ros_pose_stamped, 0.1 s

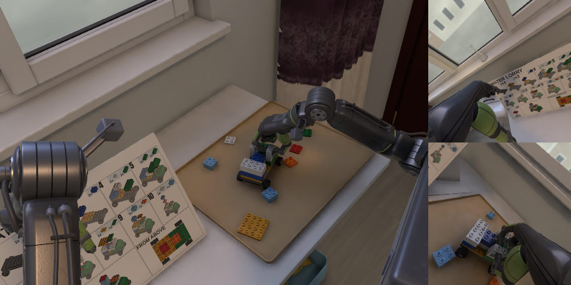R 457 -311 80, 7 3 -100, 100 6 7, 3, tips 19 33 106, 25 57 107, 6 45 63, -10 43 56, -22 42 51. L 532 249 366, 0 0 -100, -100 0 0, 96, tips 15 12 123, 21 -106 124, 4 -106 125, -13 -107 122, -28 -104 102. Base. Camera 116 385 835, 45 -59 -67, -84 -53 -9
right_pose: {position: {x: 0.4573, y: -0.3107, z: 0.0799}, orientation: {x: 0.685, y: 0.728, z: 0.034, w: 0.018}}
right_gripper: {position: 0.0028}
right_thumb: {thumb_x: 0.0189, thumb_y: 0.0331, thumb_z: 0.1063}
right_index: {index_x: 0.0248, index_y: 0.0570, index_z: 0.1072}
right_middle: {middle_x: 0.0064, middle_y: 0.0448, middle_z: 0.0630}
right_ring: {ring_x: -0.0101, ring_y: 0.0431, ring_z: 0.0556}
right_little: {little_x: -0.0218, little_y: 0.0417, little_z: 0.0506}
left_pose: {position: {x: 0.5319, y: 0.2489, z: 0.3658}, orientation: {x: 0.707, y: -0.707, z: 0.000, w: 0.001}}
left_gripper: {position: 0.0960}
left_thumb: {thumb_x: 0.0151, thumb_y: 0.0120, thumb_z: 0.1231}
left_index: {index_x: 0.0211, index_y: -0.1056, index_z: 0.1242}
left_middle: {middle_x: 0.0040, middle_y: -0.1062, middle_z: 0.1253}
left_ring: {ring_x: -0.0125, ring_y: -0.1069, ring_z: 0.1215}
left_little: {little_x: -0.0281, little_y: -0.1044, little_z: 0.1022}
base: {forward: 0.0000, left: 0.0000, turn_left: 0.000}

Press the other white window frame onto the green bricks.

right_pose: {position: {x: 0.4570, y: -0.3107, z: 0.0759}, orientation: {x: 0.683, y: 0.729, z: 0.033, w: 0.017}}
right_gripper: {position: 0.0000}
right_thumb: {thumb_x: 0.0199, thumb_y: 0.0421, thumb_z: 0.1023}
right_index: {index_x: 0.0213, index_y: 0.0463, index_z: 0.1010}
right_middle: {middle_x: 0.0064, middle_y: 0.0444, middle_z: 0.0632}
right_ring: {ring_x: -0.0103, ring_y: 0.0425, ring_z: 0.0557}
right_little: {little_x: -0.0212, little_y: 0.0408, little_z: 0.0512}
left_pose: {position: {x: 0.5323, y: 0.2487, z: 0.3658}, orientation: {x: 0.707, y: -0.707, z: 0.000, w: 0.001}}
base: {forward: 0.0001, left: 0.0000, turn_left: 0.000}
